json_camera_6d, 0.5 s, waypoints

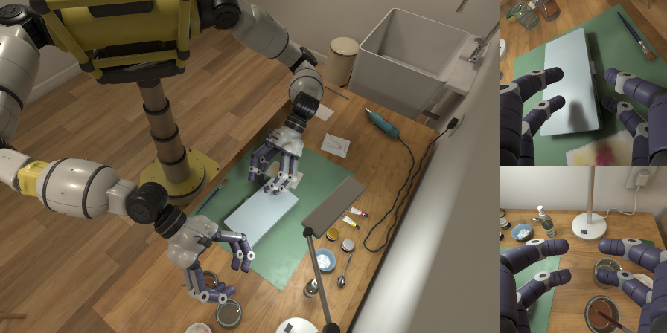R -39 328 857, 67 70 26, -53 69 -49, 45, tips 29 -35 211, 29 35 211, -29 35 210, -29 -35 211. L 58 66 1178, -44 88 15, -59 -42 69, 72, tips 29 49 234, 29 -49 235, -29 -49 234, -29 50 235. Camera 1085, 3 -56 -82
{"right": {"position": [-0.039, 0.328, 0.857], "rotation": [0.518, -0.189, -0.834, -0.532, 0.692, -0.488], "gripper": 0.045, "thumb": [0.029, -0.035, 0.211], "index": [0.029, 0.035, 0.211], "middle": [-0.029, 0.035, 0.210], "ring": [-0.029, -0.035, 0.211]}, "left": {"position": [0.058, 0.066, 1.178], "rotation": [-0.672, -0.213, -0.709, -0.593, -0.419, 0.688], "gripper": 0.072, "thumb": [0.029, 0.049, 0.234], "index": [0.029, -0.049, 0.235], "middle": [-0.029, -0.049, 0.234], "ring": [-0.029, 0.050, 0.235]}}

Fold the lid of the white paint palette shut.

{"right": {"position": [-0.039, 0.328, 0.857], "rotation": [0.519, -0.189, -0.834, -0.533, 0.692, -0.488], "gripper": 0.045, "thumb": [0.029, -0.035, 0.211], "index": [0.029, 0.035, 0.210], "middle": [-0.029, 0.035, 0.210], "ring": [-0.029, -0.035, 0.210]}, "left": {"position": [0.031, 0.046, 1.188], "rotation": [-0.450, -0.065, -0.891, -0.772, -0.473, 0.424], "gripper": 0.073, "thumb": [0.029, 0.050, 0.235], "index": [0.029, -0.049, 0.235], "middle": [-0.029, -0.049, 0.235], "ring": [-0.029, 0.049, 0.234]}}
